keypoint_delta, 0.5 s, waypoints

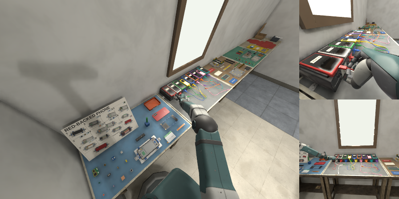R 271 767 674, -44 71 55, 77 -1 64, 0, tips 17 37 106, 19 57 108, 6 44 74. Base. Head 52 50. Camera 825, 0 77 64, 100 0 0

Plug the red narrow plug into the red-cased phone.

R495500505499499501499499501t502500500i500500499m500500500 B500500500
